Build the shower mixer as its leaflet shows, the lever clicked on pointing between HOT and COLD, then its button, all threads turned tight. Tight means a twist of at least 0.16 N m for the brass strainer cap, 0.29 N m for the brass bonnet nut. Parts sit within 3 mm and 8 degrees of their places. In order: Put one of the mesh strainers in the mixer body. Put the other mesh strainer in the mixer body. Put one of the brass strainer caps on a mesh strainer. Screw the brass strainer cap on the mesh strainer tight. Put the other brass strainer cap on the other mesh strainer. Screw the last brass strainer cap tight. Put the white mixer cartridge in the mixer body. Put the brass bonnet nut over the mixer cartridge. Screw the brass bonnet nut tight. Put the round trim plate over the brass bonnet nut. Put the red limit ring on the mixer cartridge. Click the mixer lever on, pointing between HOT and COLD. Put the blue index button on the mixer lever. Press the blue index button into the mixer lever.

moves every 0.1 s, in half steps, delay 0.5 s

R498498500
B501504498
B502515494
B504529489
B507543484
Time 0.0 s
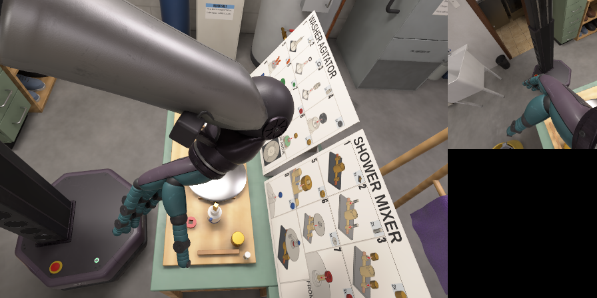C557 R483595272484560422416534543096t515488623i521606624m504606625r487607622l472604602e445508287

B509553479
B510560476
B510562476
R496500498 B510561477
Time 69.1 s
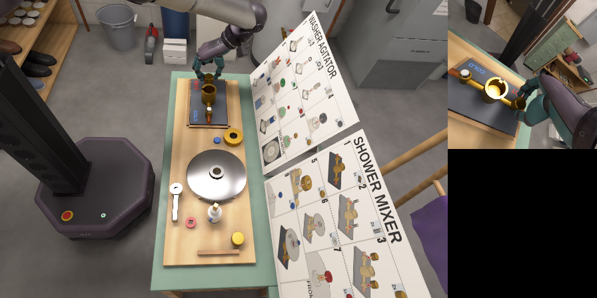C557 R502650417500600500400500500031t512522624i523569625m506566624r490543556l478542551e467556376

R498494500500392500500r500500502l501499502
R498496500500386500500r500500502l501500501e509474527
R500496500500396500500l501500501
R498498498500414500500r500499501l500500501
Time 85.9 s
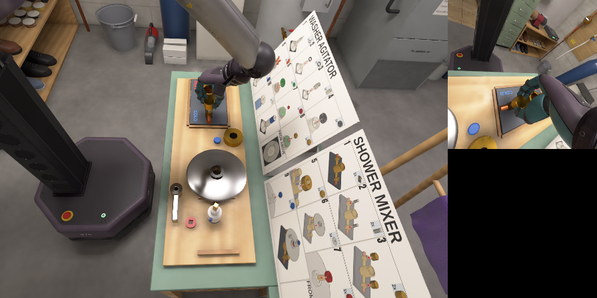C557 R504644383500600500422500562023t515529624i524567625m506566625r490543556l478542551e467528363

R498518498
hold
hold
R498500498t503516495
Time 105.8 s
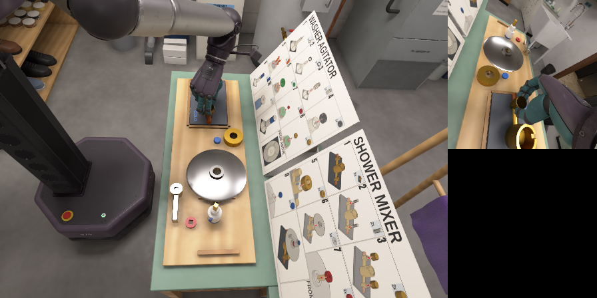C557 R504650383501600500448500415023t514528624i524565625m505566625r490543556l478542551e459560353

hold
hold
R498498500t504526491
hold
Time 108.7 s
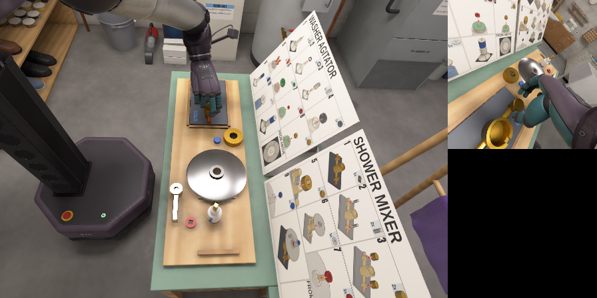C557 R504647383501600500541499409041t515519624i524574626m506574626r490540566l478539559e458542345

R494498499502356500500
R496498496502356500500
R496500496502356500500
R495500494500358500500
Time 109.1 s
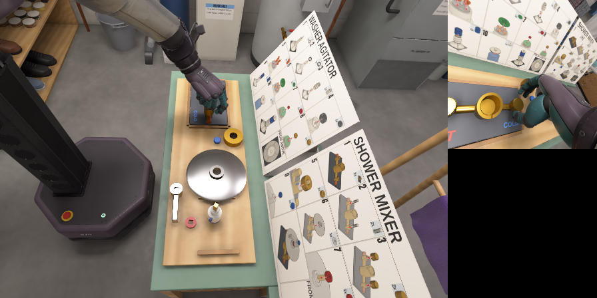C557 R504647383500600500593500462041t515519624i524574626m506574626r490540566l479539559e453531336

R497500492500358500500e495544490
R499498492500360500500
R499498494502376500500
R502496496502396502500
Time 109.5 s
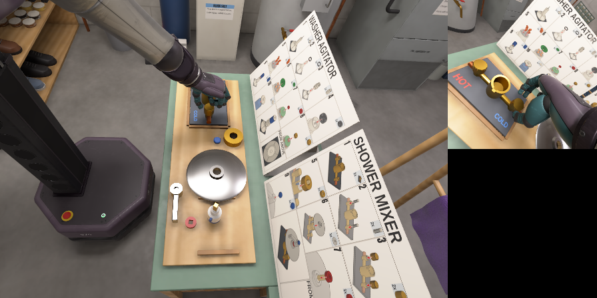C557 R504646384500600500593500537041t515519624i524574626m506574626r490540566l479539559e447524330

R502496498502432502500
hold
hold
R500498500500496500500
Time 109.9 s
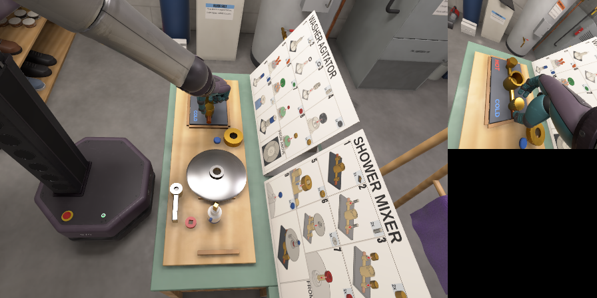C557 R503647383500600499542501591041t515519624i524574626m506574626r490540566l479539559e445529327

hold
hold
hold
hold
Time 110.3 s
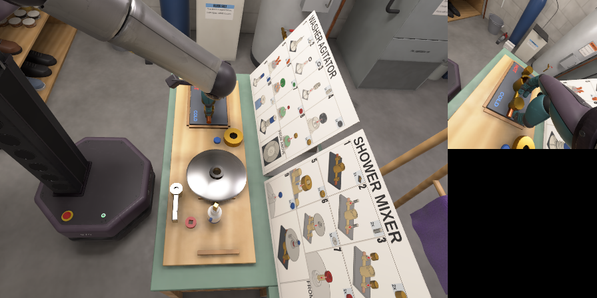C557 R503647383500600500498500600041t515519624i524574626m506574626r490540566l479539559e449534331

R498506502t500504501i500494500m500494500
R498514502
R498518502t500505500i500494499m500494499
R498516500500502500500t500506500i500493500m500494500
R498510500t500505500m500495500
R498504500500504500500t500505500i500501500m500501500
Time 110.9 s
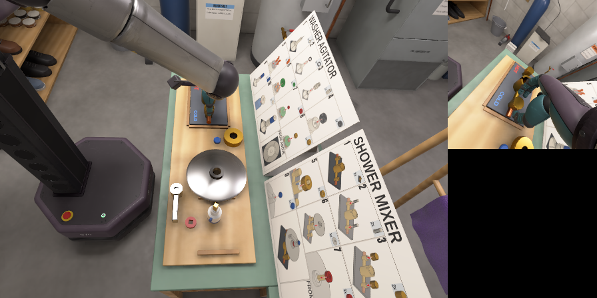C557 R503647383500600500496500600041t515519624i524574626m506574626r490540566l479539559e449534332

R498502498500506500500t500505499i499497499m500497499
R498500498500510500500t501514496i498491497m500492497r500500498l500501498
R498500500500522500500t502522493i498486496m499487495r500500497l500500497
R500500500500538498500t502524491i498486495m499486494
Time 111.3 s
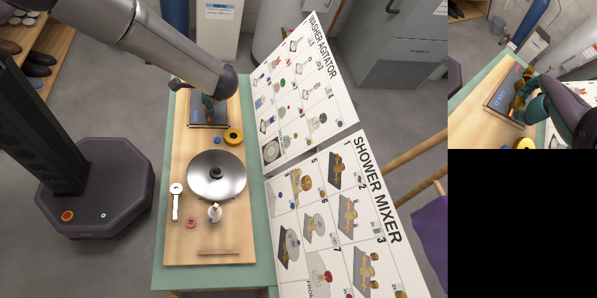C557 R503649383500600500496500600028t515524625i524567625m506568625r490540566l479539559e450536332

R500498500500566498500t502525492i498485496m499486495r500500497l501500497
R500498500500590498500i498486496r500500497
R500498500500616500500l501501498
R500498500500632500500t502522493i498488497m500489496r500500497l500500498
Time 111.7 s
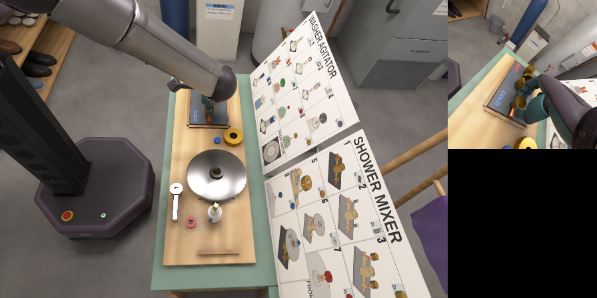C557 R503649383500600500499500600025t515527625i524566626m507567626r490540566l479539559e449536332

R502498500500642500500t501518495i498491498m500491497l500500498
R502498498500648500500t501521493i498490497m500490496r500501497l500500498e520476522
R500500498500648498500t502524492i498489496m500489496l500501498
R498500496498650498500t503528491i498489496e536520537
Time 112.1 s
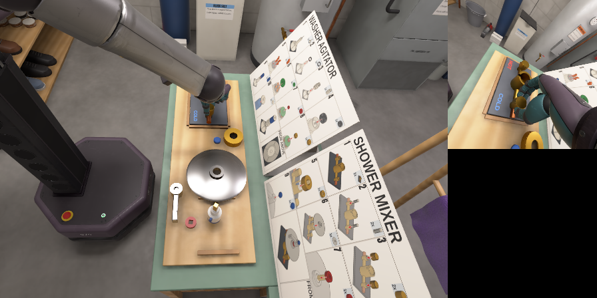C557 R503650383500600500527500596023t515527624i524564625m506565625r490540561l479539555e446533328

R498500496496650500500r499501499l500501499e542540540
R498500496496650500500m499489495r499501499l500501499
R496500496498648502500
R496500496498648502500e542576560
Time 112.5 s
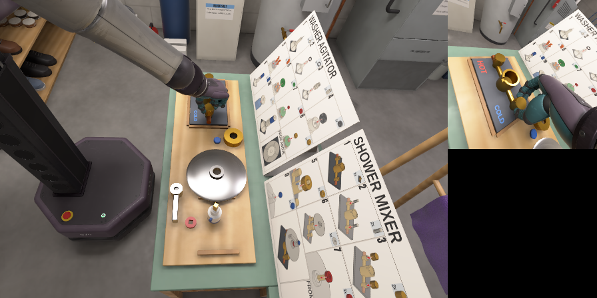C557 R503650384500600501583500555023t515526625i524563626m506564625r491540558l479540553e445528328

R496500498498648502500r500501499l500501500
R496500498498650502500e533588565
R496498498498650502500
R496500500498650502500e518584560
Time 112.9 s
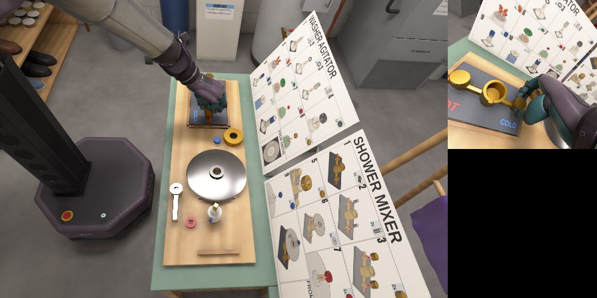C557 R504650384501600501598500479023t515525625i523562625m507564625r490542557l478541551e451532333

R496500500498650502500
R496500500500650502500
R496500500500650502500
R496500500500646502500e498562538
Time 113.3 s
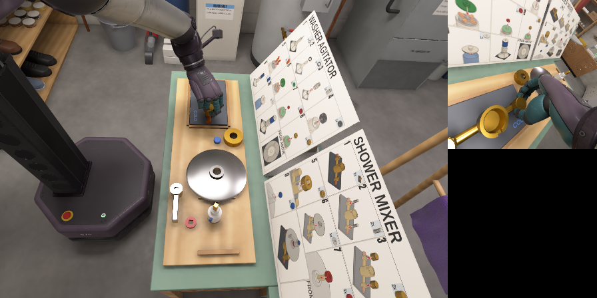C557 R504650383501600501555500416023t515525625i523563625m506564625r490543556l478542551e457543342

R496500500500630502500
R496500500500608502500
R494500503500572500500t508526491m499486495
R496498500500540500500
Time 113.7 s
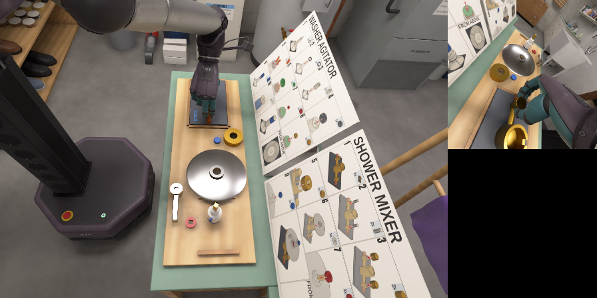C557 R504650383501600500479500402023t514526625i523563625m506564625r490543556l478542551e459555351

Rt512526491
hold
Rt513526491
hold
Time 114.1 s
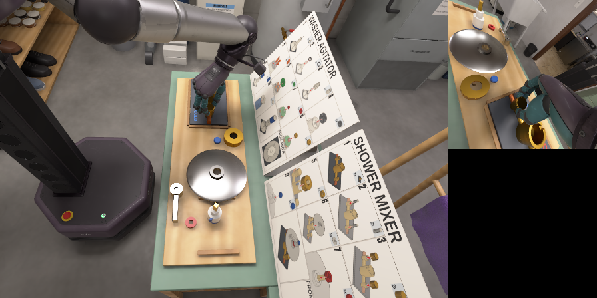C557 R504650383500600500420500440022t510527624i524562625m507566625r490543556l478542551e459563355

Rt511520494i498492497m499490496
Rt503507499i499497499m500497499
Rt499499500i500501500m500501500
R498498500502498498500t499497500i500503500m500503500
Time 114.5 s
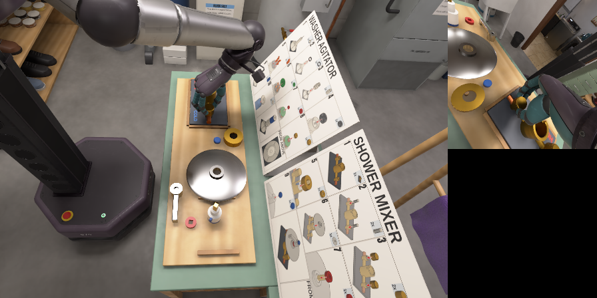C557 R504650383500600499411499455022t509527624i524562625m506565625r490543556l478542551e458564356

R498498500502496498500t500496500i500505500m500505500
R498494500500490500500t503492500i500511500m500509500r500500503l500498503
R498490500500482500500t505494500i499510500m500506500r500499504l500499503e506482499
R500484500500470500500t504497500i499505500r500498507l501498505e512466499
R500480500500456500500t503500500r500499504l501499502
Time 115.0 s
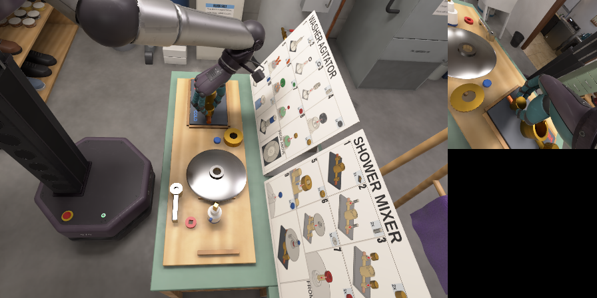C557 R503650383500600499411499455024t509526624i524564625m506566626r490543556l478542551e458564356

R500484498500432500500r500501503l500500502
R498490500500410500500r500500502l501499503
R498494500500392500500r500500502
R496496500500386500500l501499503
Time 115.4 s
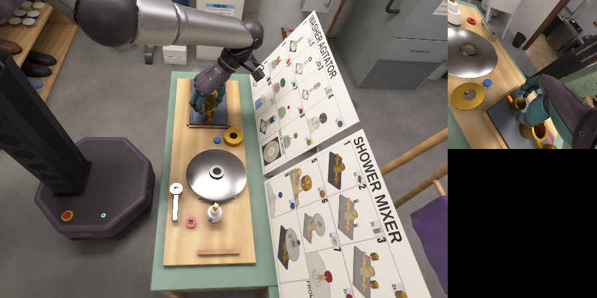C557 R503649383500600500413500451040t512519624i524574625m506574626r490542558l478541553e458564355

R496498500500396500500r500499501
R496498500500414500500r500499501
R498500500500442500500r500499501e496478484
hold
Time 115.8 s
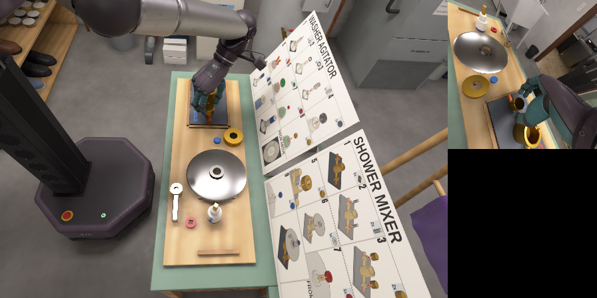C557 R504647383500600500431500427041t514519624i524574625m506574626r490542563l478540557e460557354

hold
hold
hold
R498498498
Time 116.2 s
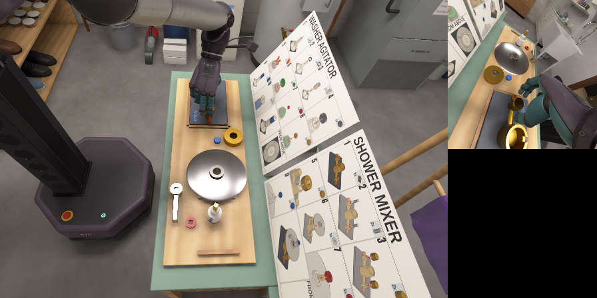C557 R504647383500600500481500402041t514519624i524574625m506574626r490540565l479539559e460550351

Rt501505500i500495500m500495500
R498506498
R498514500t500505500i500495500m500495500
R498518500500502500500t500504500i500495500m500494500
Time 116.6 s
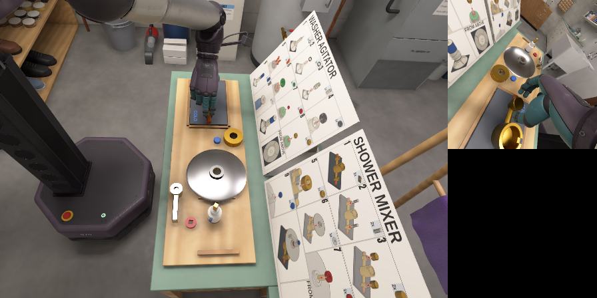C557 R504647383500600500495500400041t514519624i524574625m506574626r490540566l479539559e460549349

R498514500t500504500i500495500m500494500
R498508500t500499500i500495500m500494500
R498504500500504500500i500498500m500500499
R498502500500506500500t501510498i500497499m500496498r500500499l500500499
R498502500500512500500t502520495i499492497m500491496r500500497l500500498
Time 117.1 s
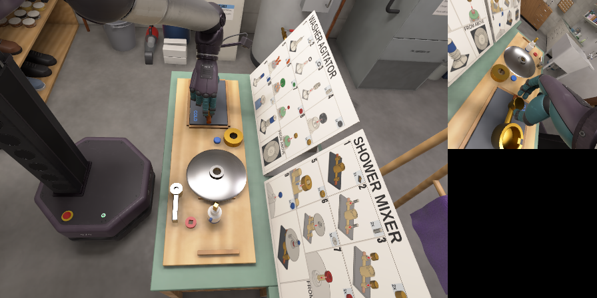C557 R503648383500600500494500400030t515524624i523569625m506569626r490540566l479539559e460549349

R498500500500522500500t502523494i498490497m500489496l501500497
R498500500500536500500r500500497
R498500500500546500500t503523493i498489497m499488495r500500497l501501497
R498500500500552500500t505525492i498488496m499487495
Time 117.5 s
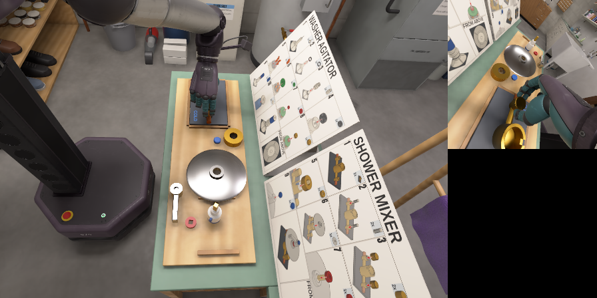C557 R503650383500600500493500400027t515523624i524565626m506565625r490540566l479539559e460550350

R496500500500550500500r500500497l500500498
R496500500500544500500t508525492m499486494r500501497l500500498
R494498501500530500500t509525492i499490497l500500498
R496498500
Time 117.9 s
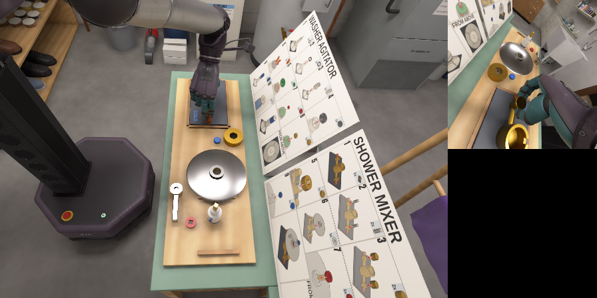C557 R504650383500600500481500402024t513526624i523564625m507565625r490540562l479539556e460552351

Rt510525492r499501498l500501498
hold
hold
R498498498500526500500t511524492r500502499l500501499e499518506
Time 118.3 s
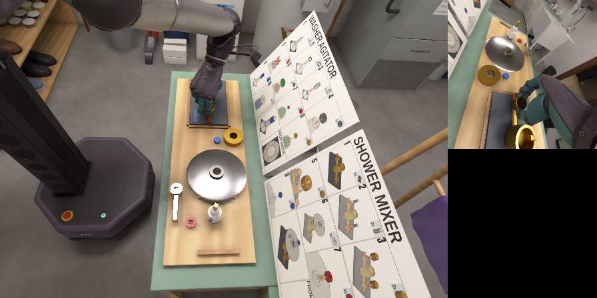C557 R504650383500600500457500410022t510527624i524563625m507565625r490540559l479539553e461555353

R498498498500548500500
R498498498500548500500t512524492
R498498500500534500500
Rt513525492
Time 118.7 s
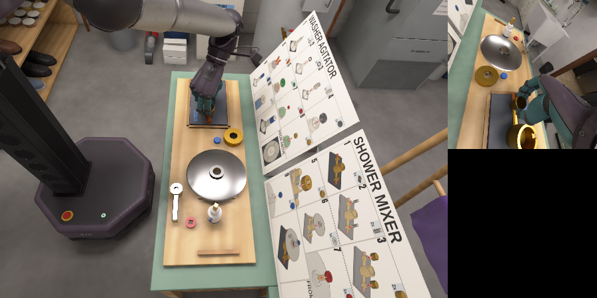C557 R503650383500600500453500412022t511527624i525563625m506565625r490541557l479540551e461555354

hold
Rt514525491i496489496m499486494
hold
R498498498500504500500
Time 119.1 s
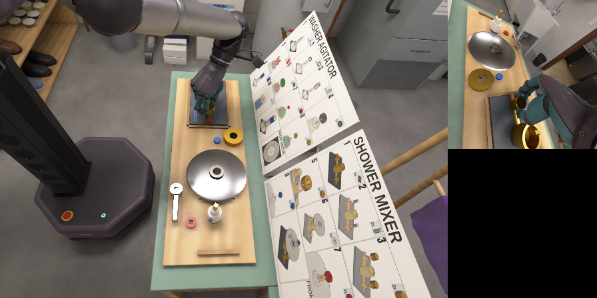C557 R503650383500600500438500422022t510527624i525563625m506565625r490543556l478541551e460558355

R498498498500516500500t514525491
R498498498500526500500
R498498498500526500500
hold
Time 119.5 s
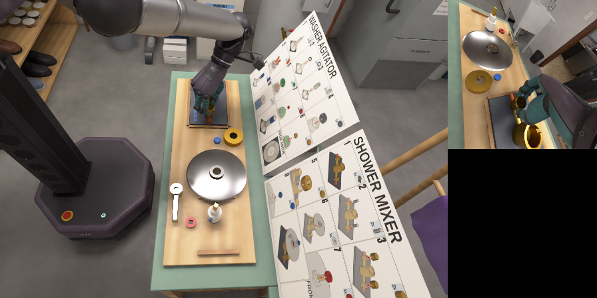C557 R503650383500600500434500425022t511527624i524563625m506564625r490543556l478541551e460559355

R498498500t515526491
hold
hold
hold
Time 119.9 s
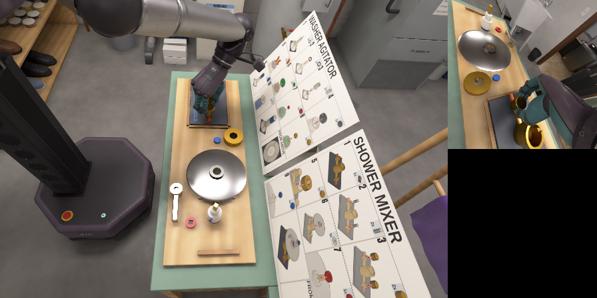C557 R503650383500600499429500429022t512527624i524563625m506565625r490543556l478541551e460559355

Rt505513497i499495499m500493498
Rt491497500i501501500m501500500
Rt489491501i501504500m500503500
Rt491491501i500506500m500505500
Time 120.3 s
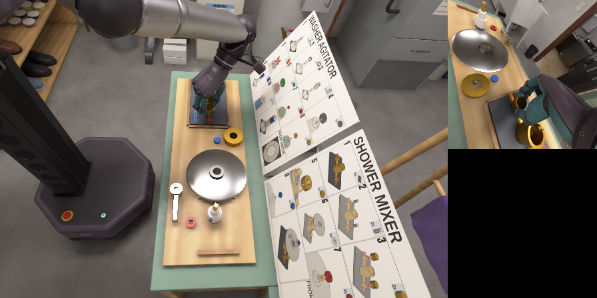C557 R504650383500600499426499433023t513526624i524563625m506565625r490543556l478541551e460560356

Rt492490500i500511501m500510500r500499502l500499501
Rt496493500i500512501r500500504l501498505
Rt498496500i500507500m500505500r500499504
Rt501500500i500502500r500498506
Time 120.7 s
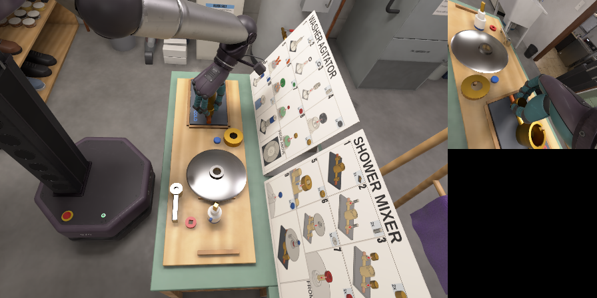C557 R504650382500600499425499433021t523528624i524563625m506565625r490543556l478541551e460560356

Rr500498505l500500502
Rr500500503l500500502
R498494500r500500502
R498484498r500500502l500500502
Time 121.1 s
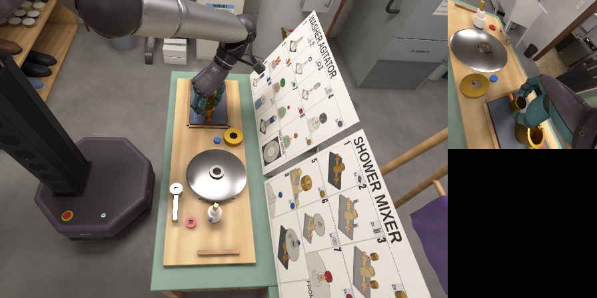C557 R503650383500600500425500433043t513517624i524575625m506575625r490543559l479540554e460560356

R498472498
R498462498l500500502
R498462500
Rl501500501e504480496
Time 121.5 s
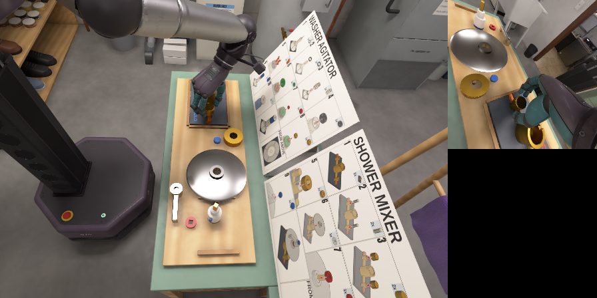C557 R503650383500600500425500433043t514518624i524575625m506575625r490541564l478539557e460560356

hold
hold
hold
hold
